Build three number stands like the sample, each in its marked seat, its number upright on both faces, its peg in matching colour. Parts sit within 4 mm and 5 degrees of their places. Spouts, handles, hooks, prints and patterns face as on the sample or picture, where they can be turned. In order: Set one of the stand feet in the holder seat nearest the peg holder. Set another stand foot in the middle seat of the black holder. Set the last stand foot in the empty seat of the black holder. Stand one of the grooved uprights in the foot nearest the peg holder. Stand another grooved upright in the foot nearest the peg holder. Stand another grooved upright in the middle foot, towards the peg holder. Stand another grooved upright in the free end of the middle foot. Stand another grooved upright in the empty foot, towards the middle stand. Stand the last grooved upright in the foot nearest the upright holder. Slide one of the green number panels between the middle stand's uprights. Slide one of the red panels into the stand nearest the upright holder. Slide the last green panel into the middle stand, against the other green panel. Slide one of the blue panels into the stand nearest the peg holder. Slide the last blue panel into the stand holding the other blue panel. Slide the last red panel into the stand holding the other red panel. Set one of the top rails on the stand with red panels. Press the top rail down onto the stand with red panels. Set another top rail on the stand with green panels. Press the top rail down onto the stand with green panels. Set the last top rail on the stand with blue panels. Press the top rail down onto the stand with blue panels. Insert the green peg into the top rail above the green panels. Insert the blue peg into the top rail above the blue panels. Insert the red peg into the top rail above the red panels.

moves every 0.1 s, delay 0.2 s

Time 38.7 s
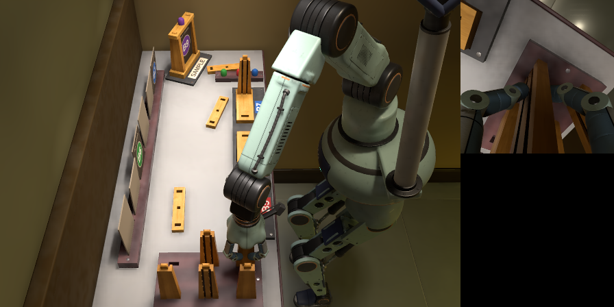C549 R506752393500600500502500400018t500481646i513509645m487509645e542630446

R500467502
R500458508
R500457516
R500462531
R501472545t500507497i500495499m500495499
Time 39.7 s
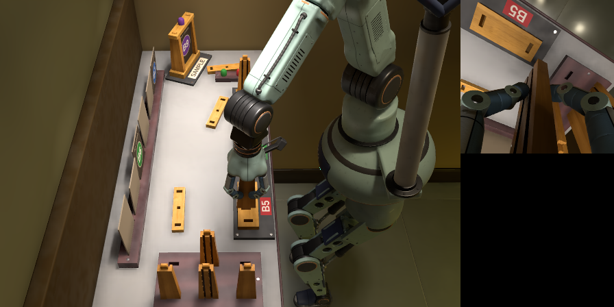C549 R506725422500600499502499400018t500481647i513509645m487509645e556613471

R501501562
R501500561
R500500560
R500500560
R501501561
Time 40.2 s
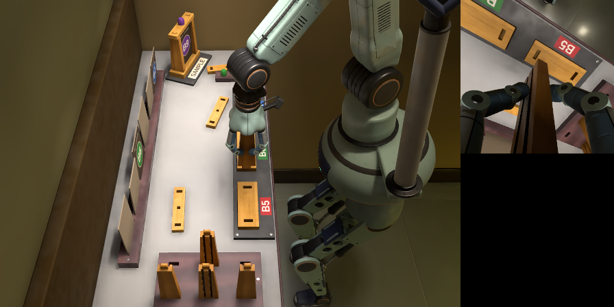C549 R506725455500600499502499400018t500481647i513509645m487509645e567608485

R501501563
R500503562
R500510562502500500500
R500518562
R500528562
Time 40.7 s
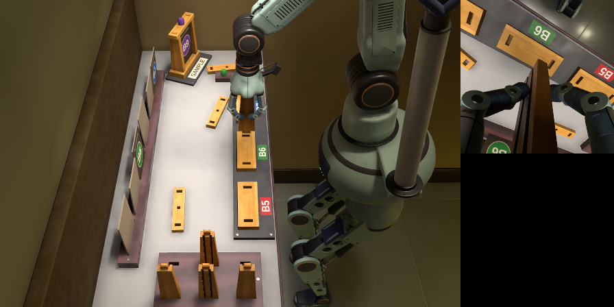C549 R507726488500600499502499400018t500481647i513509645m487509645e574607489

R500534560
R500533552
R500529541
R500520526
R500511514
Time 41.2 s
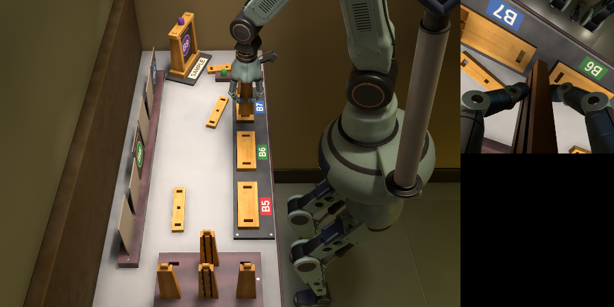C549 R507741518500600500502500400018t500481647i513509645m487509645e560611495

R500505505
R499503502
hold
R500501500
hold
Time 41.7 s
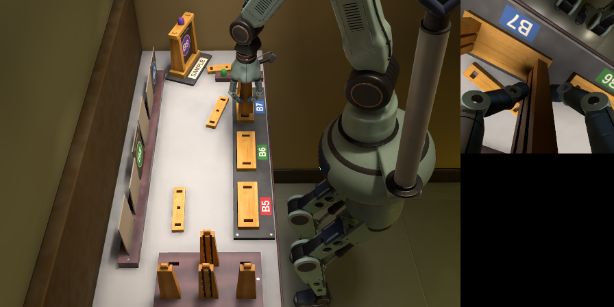C549 R507746524500600501502501400018t500481647i513509645m487509645e554613499

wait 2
R499501500500501500500
R499504500
R500507500
R500510500
R500511500
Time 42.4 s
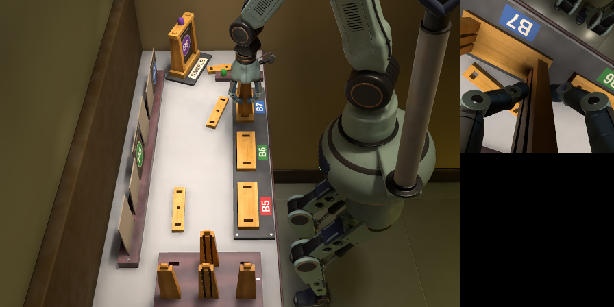C549 R507747524500600501501501400018t500481647i513509645m487509645e553614499

R500513500
R500515500
R501517500i496497498m503497498
R501517499
R501515499
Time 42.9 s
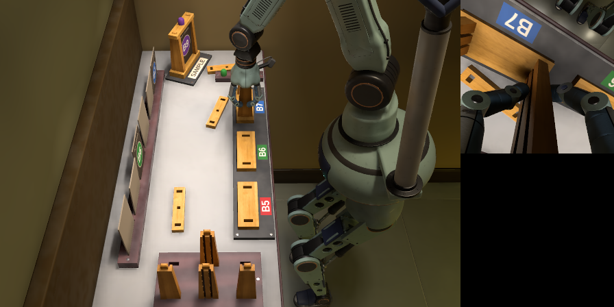C549 R507751524500600501501501400018t500481647i513509645m487509645e549615501

R500514499
R500511499
R501507499
R501503499
R500499499
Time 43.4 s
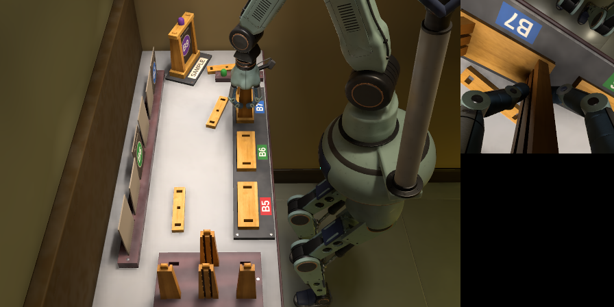C549 R507751524499600501501501400016t500482647i511510645m488510645e549615501

R500499500
hold
hold
R500501500t500505498i499497499m501497499
Rt500502500i500499500m500499500
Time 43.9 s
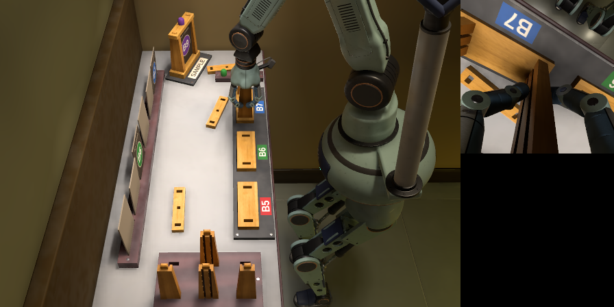C549 R507751524500600501501501400016t500481647i511509645m488509645e549615501

Rt500499500i501501500m499501500
R500500500t500497500i503502500m497502500
R500496500t500495499i505502500m495502500
R501489500t500494499i508503501m492502501
R501477500t500496500i508502502
R500465500t500499500m495501501
R500457500i503500501
R500453499i502500500
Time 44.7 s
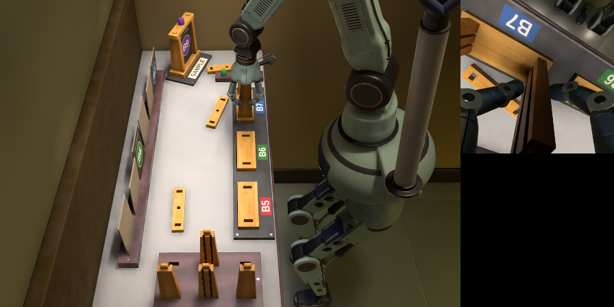C549 R507746524500600501501501400031t500474646i518513646m481512645e554613499

R500458495m499500501
R498465490
R495478477
R492490463
R490497449
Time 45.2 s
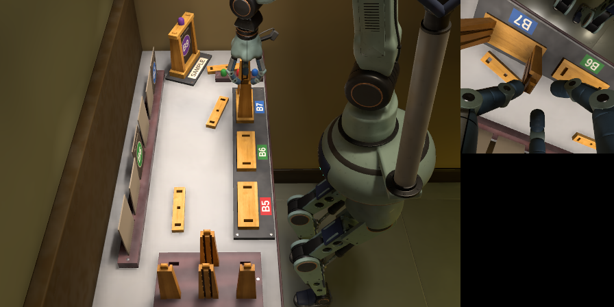C549 R507723522500600501501501400035t500475647i522513646m478513647e570608491

R490500442
R489501437
R488500438
R488501437
R488501437
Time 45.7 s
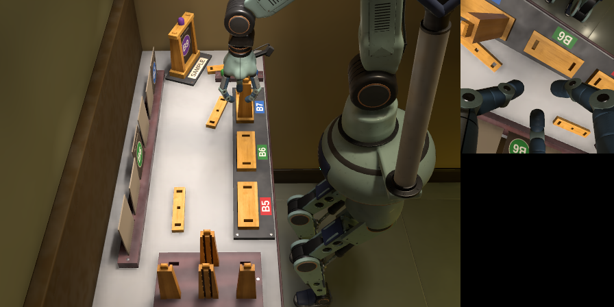C549 R502720495500600502501502400035t500475647i522513646m478513647e573607489

R488501437
R488501437
R488501438
R488501437
R488501437
